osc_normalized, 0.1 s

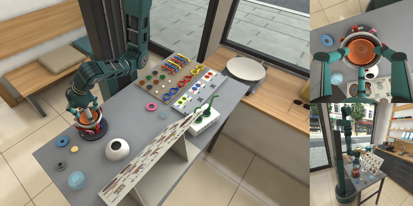R 51 -331 120, 0 0 -100, 74 67 0, 68, tips 0 -42 152, 37 21 153, -37 21 152. Base. Camera 579 -535 759, -40 52 -75, 78 62 1

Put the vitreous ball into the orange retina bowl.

[0.000, 0.000, 0.020, 0.000, 0.000, 0.000, 0.07, 0.000, -0.009, 0.001, 0.006, 0.005, -0.003, -0.008, 0.002, 0.000, 0.000, 0.000, 0.000]
